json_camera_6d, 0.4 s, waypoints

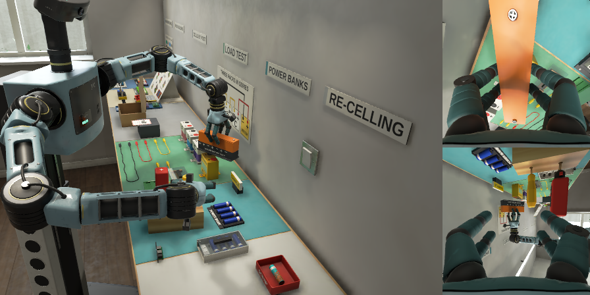R -76 119 978, 6 -1 100, -100 -6 6, 72, tips 19 -44 131, 19 44 131, -19 44 131, -19 -44 131. L -12 -39 1440, 3 88 48, -63 39 -68, 35, tips 19 25 130, 19 -27 131, -19 -27 131, -19 25 131. Base. Camera 762, 3 -91 -42
{"right": {"position": [-0.076, 0.119, 0.978], "rotation": [-0.057, 0.998, 0.012, -0.996, -0.057, 0.062], "gripper": 0.072, "thumb": [0.019, -0.044, 0.131], "index": [0.019, 0.044, 0.131], "middle": [-0.019, 0.044, 0.131], "ring": [-0.019, -0.044, 0.131]}, "left": {"position": [-0.012, -0.039, 1.440], "rotation": [0.777, 0.281, -0.563, -0.629, 0.385, -0.676], "gripper": 0.035, "thumb": [0.019, 0.025, 0.130], "index": [0.019, -0.027, 0.131], "middle": [-0.019, -0.027, 0.131], "ring": [-0.019, 0.025, 0.131]}, "base": [0.000, 0.000, 0.000]}

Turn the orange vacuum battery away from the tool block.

{"right": {"position": [-0.077, 0.119, 0.978], "rotation": [-0.056, 0.998, 0.012, -0.996, -0.057, 0.061], "gripper": 0.072, "thumb": [0.019, -0.044, 0.131], "index": [0.019, 0.044, 0.131], "middle": [-0.019, 0.044, 0.131], "ring": [-0.019, -0.043, 0.131]}, "left": {"position": [0.016, -0.076, 1.552], "rotation": [0.392, 0.394, -0.831, -0.918, 0.233, -0.322], "gripper": 0.020, "thumb": [0.019, -0.004, 0.117], "index": [0.019, 0.018, 0.106], "middle": [-0.019, 0.018, 0.105], "ring": [-0.019, -0.018, 0.107]}, "base": [0.000, 0.000, 0.000]}
